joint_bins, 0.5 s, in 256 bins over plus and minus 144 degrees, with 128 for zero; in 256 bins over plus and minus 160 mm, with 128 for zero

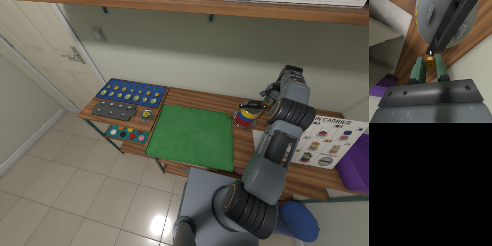R joints 17 58 45 0 77 -151, 656 -179 199, 1 -1 -100, 71 70 0, 24. Torso joints 547. Base. Head 14 55. Camera 9 184 744, 55 14 -82, 25 -97 0

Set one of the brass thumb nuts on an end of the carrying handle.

128 128 128 128 128 128 1 128 128 128 128 128 128
